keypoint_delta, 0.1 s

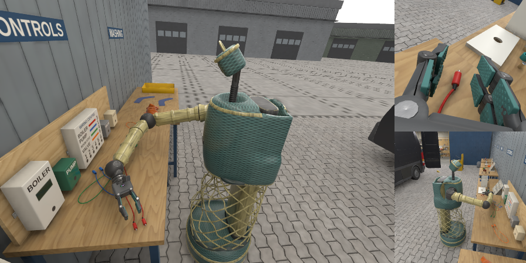R -246 685 521, 57 38 -73, -79 0 -62, 46. Base. Camera 753, 3 47 88, 100 -6 0

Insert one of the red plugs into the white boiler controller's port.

R503505496485500488510500509 B500500500
